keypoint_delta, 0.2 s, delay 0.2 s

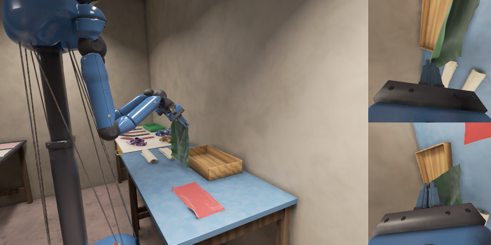R 0 216 1169, 60 77 24, -71 64 -29, 6. L -95 212 1409, 59 77 24, -71 64 -28, 2. Base. Camera 541, -1 17 99, 100 4 0

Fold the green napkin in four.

R501502501497504498504497501 L501502501498503498504498501 B500500500
